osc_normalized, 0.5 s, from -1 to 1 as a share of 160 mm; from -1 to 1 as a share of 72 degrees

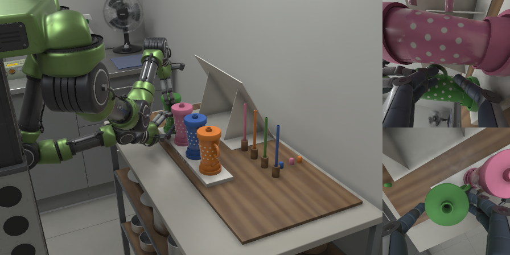R 509 350 1078, 16 -6 -99, -39 -92 -1, 78, tips 0 -48 145, 12 47 147, -12 47 147. L 491 292 997, 93 33 14, 13 4 -99, 29, tips 0 24 146, 12 -23 146, -12 -23 147. Base. Camera -38 -1155 1698, 35 83 -43, 91 -40 -4

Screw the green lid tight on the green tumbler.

[0.001, -0.016, 0.002, -0.003, 0.001, 0.775, -0.43, 0.000, -0.034, 0.000, 0.000, 0.022, 0.000, 0.000, 0.028, 0.000, 0.000, 0.000, 0.000, 0.000, 0.000, 0.000, 0.53, 0.000, 0.000, 0.000, 0.000, 0.000, 0.000, 0.000, 0.000, 0.000, 0.000, 0.000, 0.000]
